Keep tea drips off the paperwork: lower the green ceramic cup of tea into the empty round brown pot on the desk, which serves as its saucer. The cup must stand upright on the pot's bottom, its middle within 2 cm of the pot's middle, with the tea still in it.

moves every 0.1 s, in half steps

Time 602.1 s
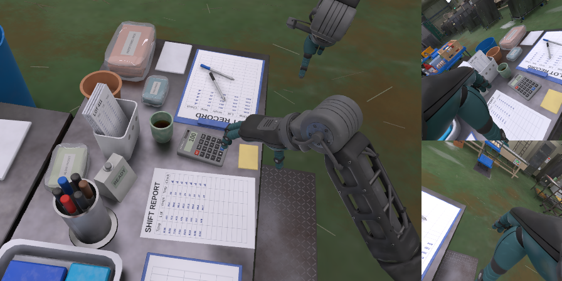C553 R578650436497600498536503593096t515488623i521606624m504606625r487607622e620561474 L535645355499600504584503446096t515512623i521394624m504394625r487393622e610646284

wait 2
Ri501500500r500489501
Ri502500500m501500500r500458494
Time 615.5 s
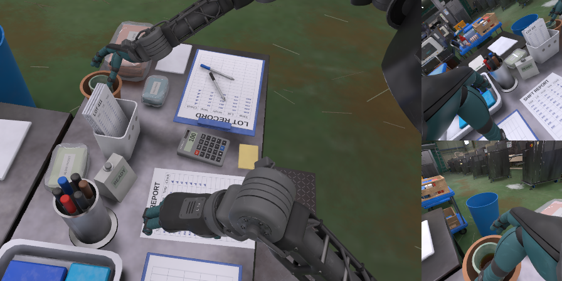C553 R429680450441572464447500585095t515490624i524600625m506600625r490540565e547617479 L500645312498600503598503478096t515512623i521394624m504394625r487393622e594645271

R541434527t500502501e533458564
R545442528
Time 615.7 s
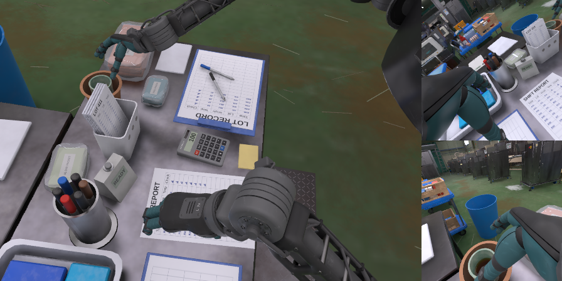C553 R434674453441573464448499585094t515492624i524601625m506601625r490540565e551613486 L500645312498600503598503478096t515512623i521394624m504394625r487393622e594645271

R538452524
R529468519r500500501
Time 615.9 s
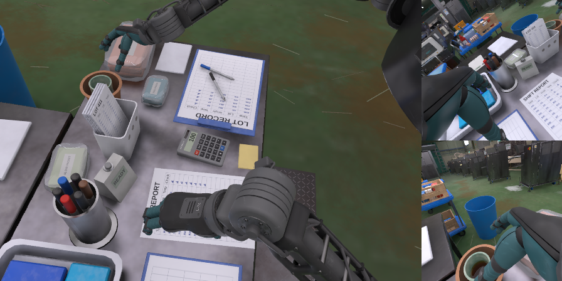C553 R438669455441573464447499585093t515493624i524601625m506601625r490540565e554610491 L500645312498600503598503478096t515512623i521394624m504394625r487393622e594646271

R517478511
R509490505
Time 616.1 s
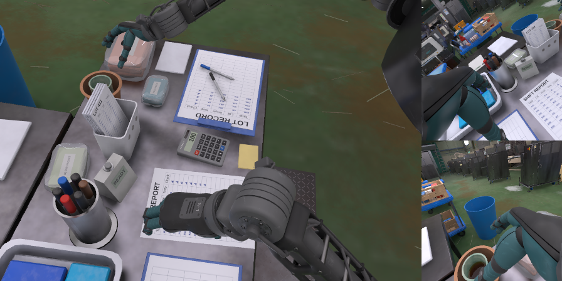C553 R439667456441572464447500585093t515493624i524601625m506601625r490540566e556608493 L500645312498600503598503478096t515512623i521394624m504394625r487393622e594646271

hold
hold
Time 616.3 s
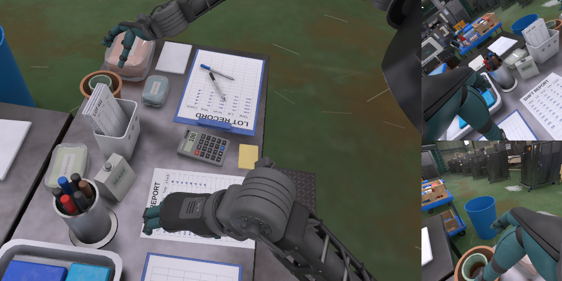C553 R439667456441573464447500585093t515493624i524601625m506601625r490540566e557608494 L500645312498600503598503478096t515512623i521394624m504394625r487393622e594646271

hold
hold
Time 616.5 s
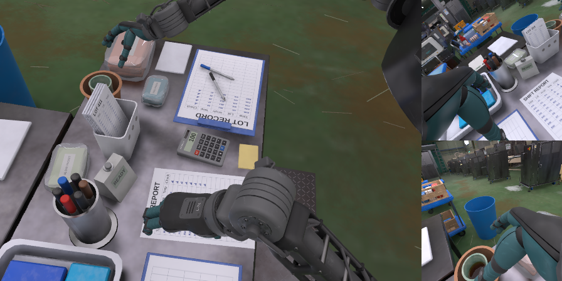C553 R439667456441573464447500585093t515493624i524601625m506601625r490540566e557608494 L500645312498600503598503478096t515512623i521394624m504394625r487393622e594645271

hold
hold
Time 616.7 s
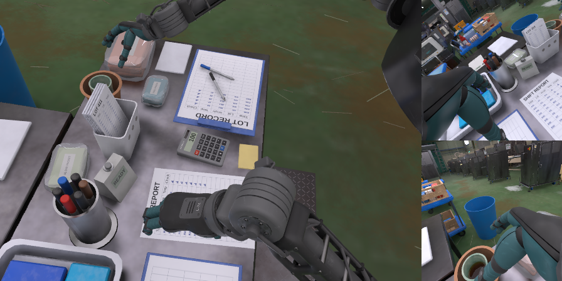C553 R439667456441573464447500585093t515493624i524601625m506601625r490540566e557608494 L500645312498600503598503478096t515512623i521394624m504394625r487393622e594645271

hold
hold
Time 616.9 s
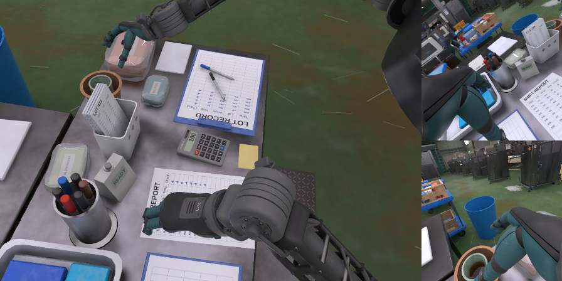C553 R439667456441573464447500585093t515493624i524601625m506601625r490540566e557608494 L500645312498600503598503478096t515512623i521394624m504394625r487393622e594645271

hold
hold
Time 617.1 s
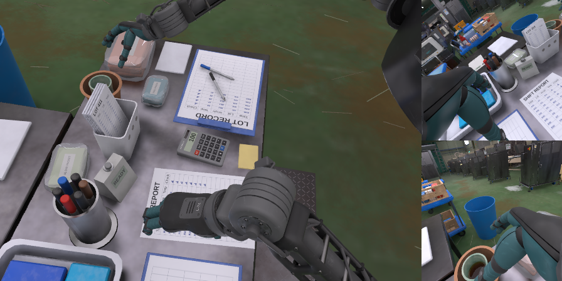C553 R439667456441573464447500585093t515493624i524601625m506601625r490540566e557608494 L500645312498600503598503478096t515512623i521394624m504394625r487393622e594645271

hold
hold
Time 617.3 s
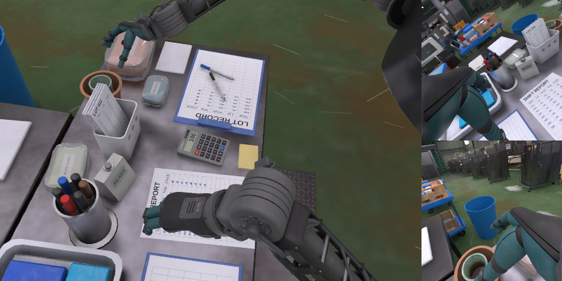C553 R439667456441573464447500585093t515493624i524601625m506601625r490540566e557608494 L500645312498600503598503478096t515512623i521394624m504394625r487393622e594645271

hold
hold
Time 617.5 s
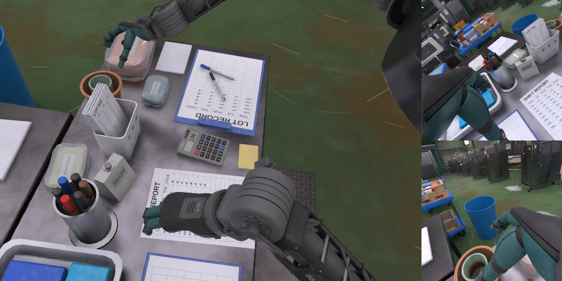C553 R439667456441573464447500585093t515493624i524601625m506601625r490540566e557608494 L500645312498600503598503478096t515512623i521394624m504394625r487393622e594645271

done
